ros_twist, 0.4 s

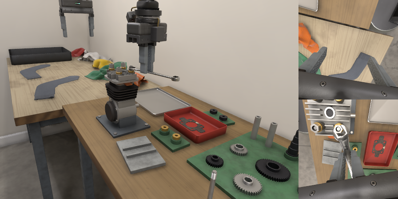R 520 -84 202, 1 0 -100, 95 33 1, 13. L 419 282 266, 0 1 -100, -100 -6 0, 90. Base. Camera 235 -590 339, 47 80 -37, 87 -49 3

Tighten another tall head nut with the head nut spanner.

right_twist: {linear: {x: 0.000, y: -0.016, z: 0.044}, angular: {x: 0.00, y: 0.00, z: -0.20}}
right_gripper: {position: 0.000}
left_twist: {linear: {x: 0.000, y: 0.000, z: 0.000}, angular: {x: 0.00, y: 0.00, z: 0.00}}
left_gripper: {position: 0.090}
cmd_vel: {linear: {x: 0.000, y: 0.000}, angular: {z: 0.000}}
